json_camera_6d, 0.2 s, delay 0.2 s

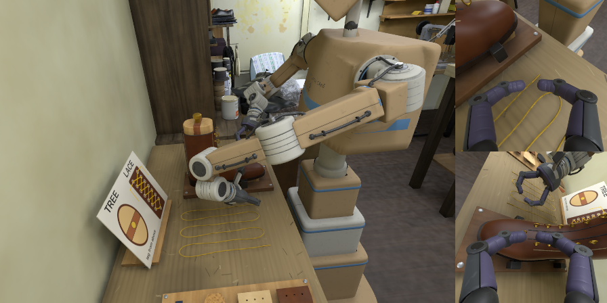R 71 -5 990, -23 87 -44, -86 -39 -32, 12, tips 0 -15 130, 0 14 130. L 72 157 894, 48 25 84, 79 28 -54, 16, tips 0 17 130, 0 -16 131. Base. Camera 642, -5 -86 -51
{"right": {"position": [0.071, -0.005, 0.990], "rotation": [0.448, -0.307, -0.840, -0.863, -0.393, -0.318], "gripper": 0.012, "thumb": [0.000, -0.015, 0.130], "index": [0.000, 0.014, 0.130]}, "left": {"position": [0.072, 0.157, 0.894], "rotation": [0.372, -0.926, 0.064, 0.792, 0.281, -0.543], "gripper": 0.016, "thumb": [0.000, 0.017, 0.130], "index": [0.000, -0.016, 0.131]}, "base": [0.000, 0.000, 0.000]}

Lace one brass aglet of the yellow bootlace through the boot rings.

{"right": {"position": [0.070, -0.005, 0.990], "rotation": [0.448, -0.306, -0.840, -0.863, -0.393, -0.318], "gripper": 0.013, "thumb": [0.000, -0.014, 0.129], "index": [0.000, 0.014, 0.131]}, "left": {"position": [0.086, 0.178, 0.924], "rotation": [0.391, -0.919, 0.048, 0.766, 0.296, -0.571], "gripper": 0.017, "thumb": [0.000, 0.017, 0.129], "index": [0.000, -0.016, 0.131]}, "base": [0.000, 0.000, 0.000]}
